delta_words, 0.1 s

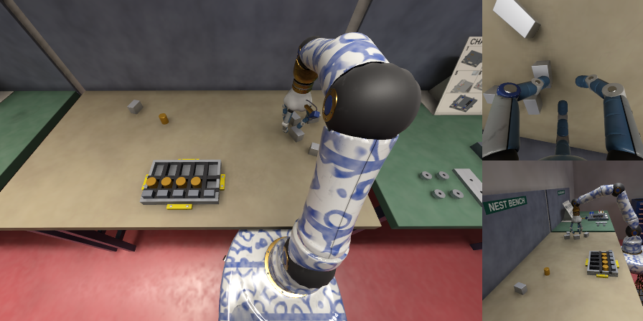R 187 470 494, 1 100 -1, -99 1 15, 48, tips 0 -32 146, 28 16 147, -28 16 147. Base. Head 0 55. Camera 1416, 0 82 57, 100 0 0

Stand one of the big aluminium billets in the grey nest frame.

R right 25 down 8 away 17 ccw 1 open 1t500500500i500500500m500500500 B500500500 E499500
